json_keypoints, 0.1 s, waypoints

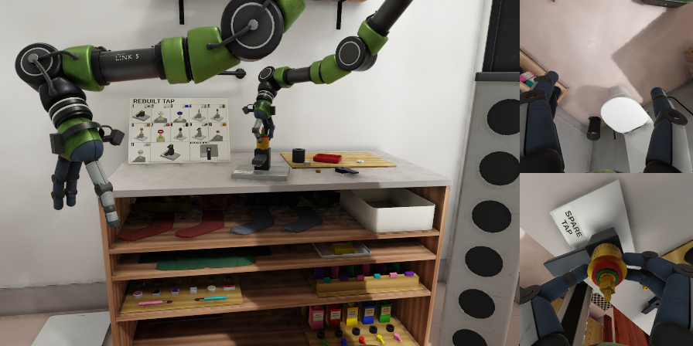R 632 -195 123, 0 0 -100, 20 -98 0, 38, tips 0 -28 128, 12 27 130, -12 27 130. L 442 593 129, 0 0 -100, -100 0 0, 126, tips 0 75 145, 12 -74 147, -12 -74 147. Base. Camera -142 906 344, 56 -79 -24, -81 -58 1
{"right": {"points": [631.3, -194.8, 243.4, 625.7, -167.1, 123.3, 637.5, -223.6, 123.5], "thumb": [0.0, -27.6, 128.1], "index": [11.5, 27.3, 129.6], "middle": [-11.5, 27.1, 129.8]}, "left": {"points": [442.4, 593.8, 249.0, 369.2, 593.5, 129.0, 515.3, 593.5, 128.9], "thumb": [0.0, 75.2, 145.4], "index": [11.5, -74.1, 146.5], "middle": [-11.5, -74.1, 146.5]}, "base": [0.0, 0.0, 0.000]}

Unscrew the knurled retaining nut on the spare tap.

{"right": {"points": [632.0, -195.5, 242.7, 620.5, -176.4, 122.8, 642.5, -213.2, 122.5], "thumb": [0.0, -17.6, 125.1], "index": [11.5, 19.3, 127.6], "middle": [-11.5, 19.1, 127.8]}, "left": {"points": [442.9, 593.2, 248.9, 369.6, 592.9, 129.0, 515.7, 593.0, 128.7]}, "base": [-0.2, 0.1, 0.000]}
